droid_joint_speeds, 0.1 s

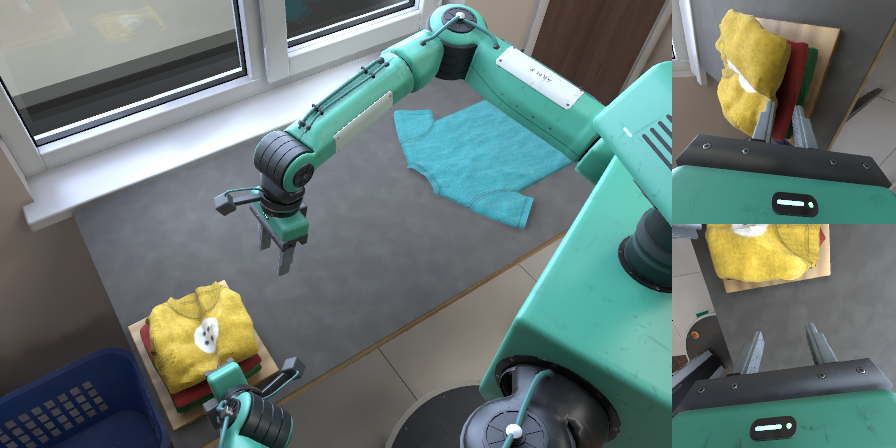R joints 101 9 -99 92 99 -72 12, 547 108 160, 5 17 -98, 94 -33 -1, 55. L joints 70 83 -93 137 33 -44 -33, 491 309 71, 67 -24 -71, -67 23 -71, 24. Torso joints 501. Base. Camera 133 499 921, 37 -52 -77, -80 -60 2

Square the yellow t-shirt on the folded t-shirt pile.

[0.00, 0.00, 0.00, 0.00, 0.00, 0.00, 0.00, 0.50, 0.24, 0.03, 0.14, 0.04, 0.75, -0.29, -0.33, 0.78, 0.000, 0.000, 0.000, 0.00]
